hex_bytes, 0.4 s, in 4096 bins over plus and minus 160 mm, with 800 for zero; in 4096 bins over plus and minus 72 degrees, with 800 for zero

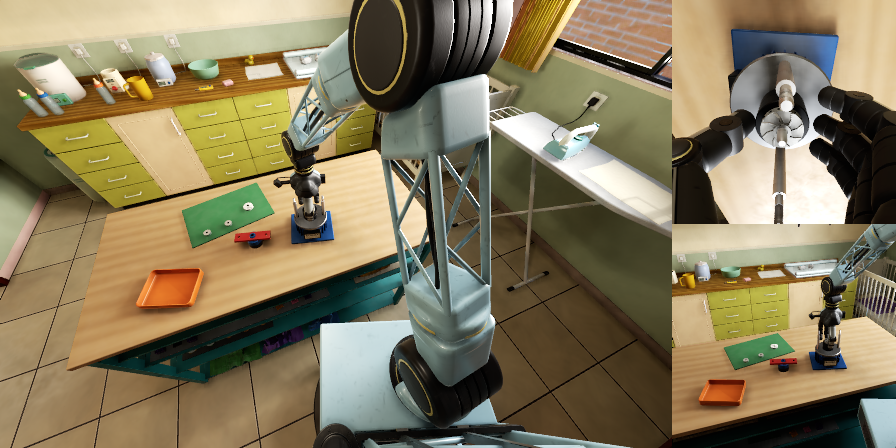R -99 660 582, 0 100 1, -12 -1 99, 59, tips 0 -41 176, 30 41 178, 0 41 178, -30 40 178. Camera 784, 0 79 61, 100 0 0

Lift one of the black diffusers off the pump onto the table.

8027FE807800800800C628009517A780074A7DE80075A7E480074A7DE
